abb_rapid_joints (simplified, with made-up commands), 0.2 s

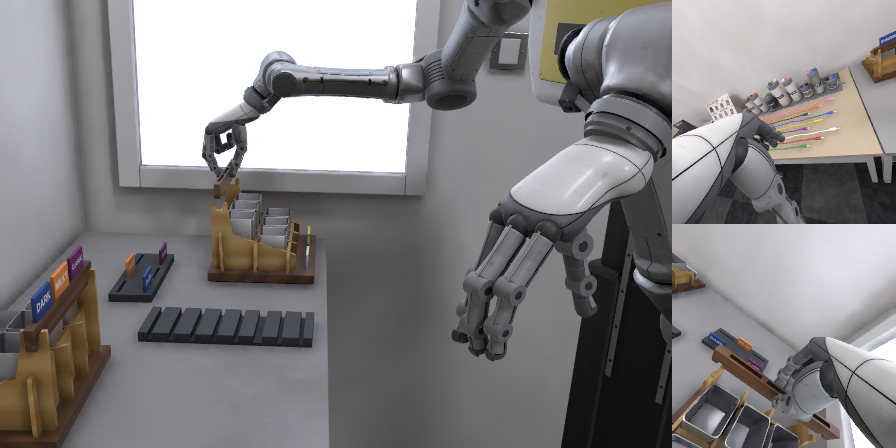R joints -32 47 32 100 49 -55 12, 285 -773 203, 0 0 -100, 85 -52 0, 7, tips 17 39 134, 26 63 135, 7 62 135, -11 47 60. L joints 7 -2 -17 144 -12 -115 10, 445 199 322, 0 0 -100, -100 0 0, 104, tips 9 10 133, 25 -112 135, 6 -113 135, -11 -113 131. Torso joints 873. Base. Camera 852 540 560, -51 -80 -31, -85 53 4
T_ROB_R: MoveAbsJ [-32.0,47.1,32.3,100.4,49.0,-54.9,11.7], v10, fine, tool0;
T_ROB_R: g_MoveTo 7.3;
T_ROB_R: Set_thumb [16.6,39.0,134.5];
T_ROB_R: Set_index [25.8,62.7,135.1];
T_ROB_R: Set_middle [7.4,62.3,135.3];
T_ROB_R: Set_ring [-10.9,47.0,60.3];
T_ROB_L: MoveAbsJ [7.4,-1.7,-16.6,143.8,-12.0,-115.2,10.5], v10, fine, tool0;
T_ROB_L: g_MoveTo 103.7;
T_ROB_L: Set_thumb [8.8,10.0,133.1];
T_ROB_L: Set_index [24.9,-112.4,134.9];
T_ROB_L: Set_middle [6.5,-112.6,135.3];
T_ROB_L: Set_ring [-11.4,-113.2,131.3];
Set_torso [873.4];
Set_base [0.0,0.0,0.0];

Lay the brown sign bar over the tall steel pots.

T_ROB_R: MoveAbsJ [-31.8,47.7,31.5,99.6,49.9,-54.5,10.0], v20, fine, tool0;
T_ROB_R: g_MoveTo 0.0;
T_ROB_R: Set_thumb [18.6,52.9,130.2];
T_ROB_R: Set_index [24.8,56.8,133.7];
T_ROB_R: Set_middle [6.7,55.2,132.2];
T_ROB_R: Set_ring [-11.6,47.0,60.2];
Set_base [-0.2,0.1,0.0];
